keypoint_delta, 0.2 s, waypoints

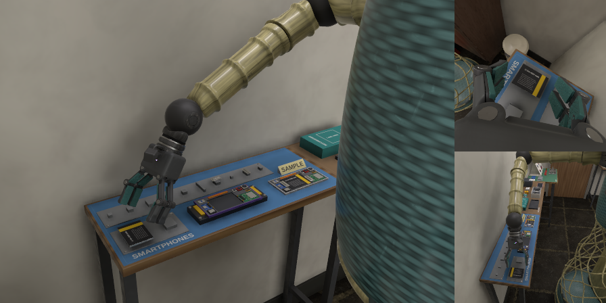R -181 560 794, -39 81 -43, -75 -1 66, 88. Camera 636, 1 46 89, 100 -2 0

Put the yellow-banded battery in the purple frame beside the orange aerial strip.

R495509487469495499491495520
